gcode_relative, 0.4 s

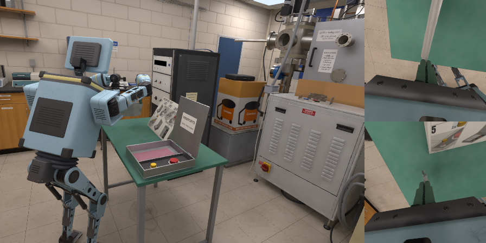R 634 -157 209, -1 0 -100, -71 -70 0, 2. L 482 -8 209, 0 0 -100, -72 -69 0, 2. Base. Camera -984 -984 625, 92 25 -30, 28 -96 8

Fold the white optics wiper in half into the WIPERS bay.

T1 G91 G1 X0.0 Y0.0 Z0.0 A0.0 B0.0 C0.0 S5.2
T2 G91 G1 X0.0 Y0.0 Z0.0 A0.0 B0.0 C0.0 S5.2
M100 (base) -32.5 -29.7 0.0
